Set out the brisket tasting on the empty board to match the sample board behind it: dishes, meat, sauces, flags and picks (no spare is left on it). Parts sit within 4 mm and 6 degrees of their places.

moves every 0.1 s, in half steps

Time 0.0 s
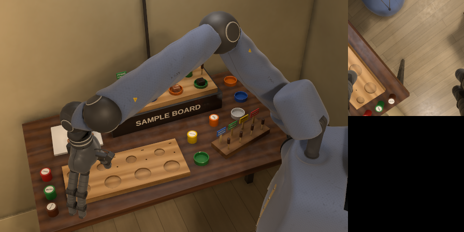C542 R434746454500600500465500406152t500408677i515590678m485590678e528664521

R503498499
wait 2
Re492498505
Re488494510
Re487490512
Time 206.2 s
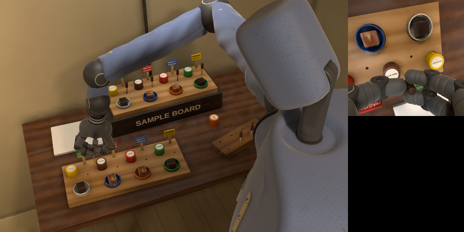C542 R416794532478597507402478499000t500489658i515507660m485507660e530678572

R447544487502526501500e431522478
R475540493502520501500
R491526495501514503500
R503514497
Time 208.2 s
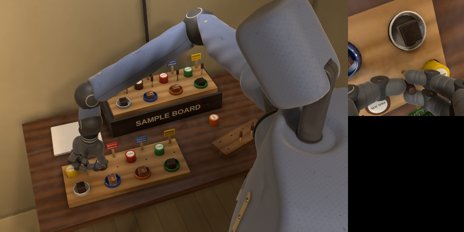C542 R410809529478597511403477511000t500489658i515507660m485507660e518686567

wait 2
R501498498t500499500i500501500m500501500
Rt500495500i500506500m500506500
R500500500t500490501i500512500m500512500
R502500501t500490500i500513500m500513500
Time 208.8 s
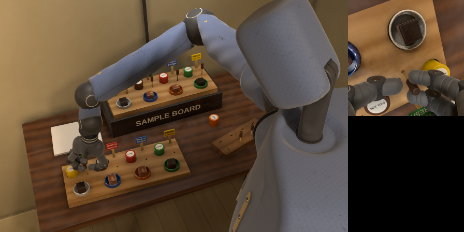C542 R410810529478597511403477511010t500482659i515515660m485515660e518686567

R502500501t500493500i500511500m500511500
R500500500
R499502497i500502500m500502500
hold
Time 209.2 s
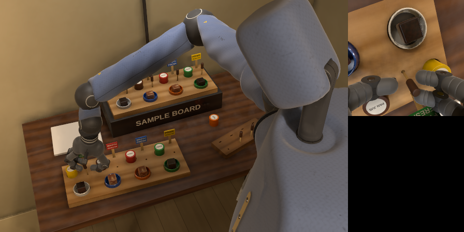C542 R409811529478597511403477511023t500477658i515523660m485522660e518687567

Ri500499500
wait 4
R503498499
hold
R503496497
hold
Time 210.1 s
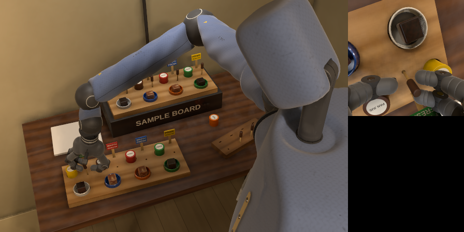C542 R410811529478597511403477511022t500477658i515522660m485522660e518687567

hold
R501476498
R501454498
R507442498e514474509
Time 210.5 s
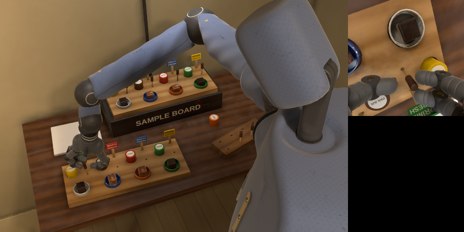C542 R410806529478597511403477511022t500477658i515522660m485522660e519685568

R517442500501498503500e520472510
R541454505
R568468513500498500500
R589480518500498500500
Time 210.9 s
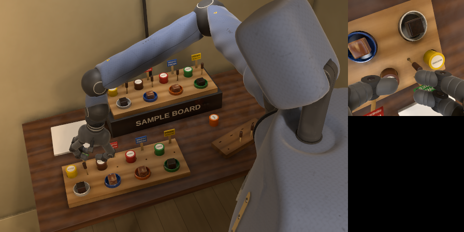C542 R418797531477597511404476510022t500477658i515522660m485522660e528680572

R601484521
R607490521500498500500
R607494521e608482515
R606496520500498500500e607476510
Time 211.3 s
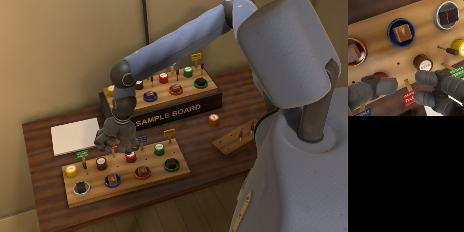C542 R440795537476596511404475509022t500477658i515522660m485522660e551676576

R604496520e607482504
R607498521e613484500
R607496523500498500500
R609496524
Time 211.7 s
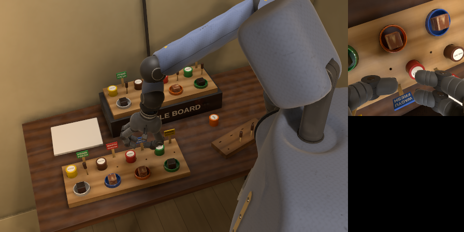C542 R463795542476596511404475507022t500477658i515522660m485522660e575672577

R607498521500498500500
R606498520
R607498521500498500500
R607496521
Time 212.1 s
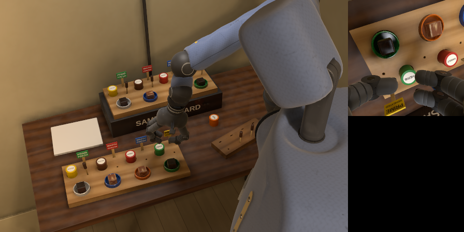C542 R486795548475596511404474506022t500477658i515522660m485522660e600666573

R607498521500498500500e617468463
R607498523502498501500
R607498523
R607498521500498500500
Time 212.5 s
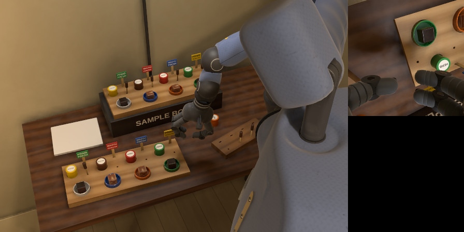C542 R509795554475596512404474505022t500477658i515522660m485522660e624658564

R607498521
R606496520e595464440
R606498520499498502500
R605500522
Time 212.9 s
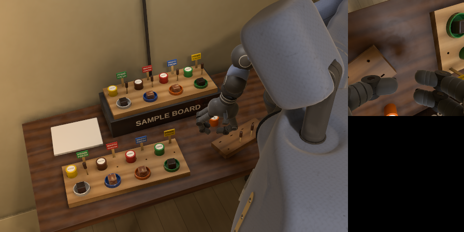C542 R531795559474596511404473503022t500477658i515522660m485522660e644650552

R605500522502498501500e572462439
R599502520e565474441
R585504517
R564508511500498500500
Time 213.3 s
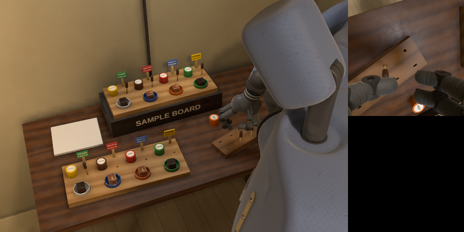C542 R552796564473596512404473502022t500477658i515522660m485522660e658643540

R541508509
R518506504
R504502500500500500500
hold
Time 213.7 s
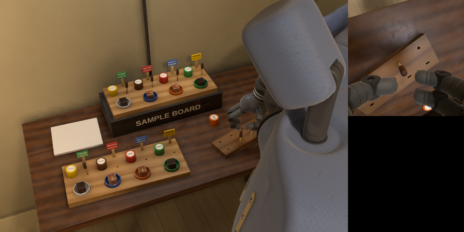C542 R558797566473596511404472501022t500477658i515522660m485522660e661641537

hold
hold
hold
R496498499
hold
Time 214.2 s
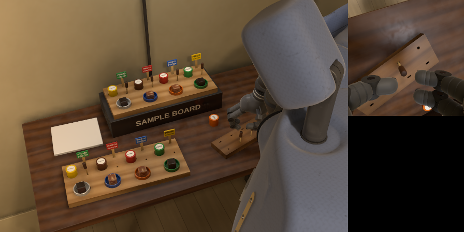C542 R558797566473596511404472502022t500477658i515522660m485522660e661641537

hold
hold
R500512496
R500528494
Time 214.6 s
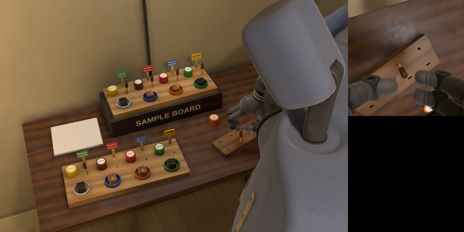C542 R558799565473596511404473501022t500477658i515522660m485522660e660642537

R500536496e484522520
R499538497e484526520
R499534497e485524518
R499526497
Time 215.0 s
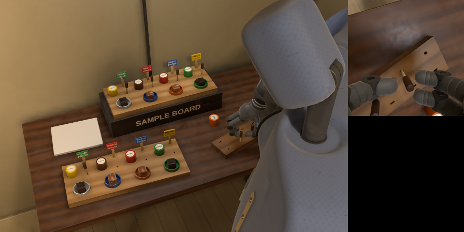C542 R558808565473596511404473501022t500477658i515522660m485522660e658646541

R501512498
R501502498
hold
Rt500504500i500496500m500496500
Rt500505500
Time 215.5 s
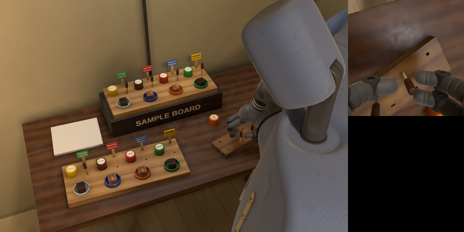C542 R558809565473596511404472501021t500478658i515521660m485521660e657647542

Ri500495500m500496500
Rt500503500i500495500m500496500
Rt500503500i500496500m500496500
Rt500503500i500495500m500496500
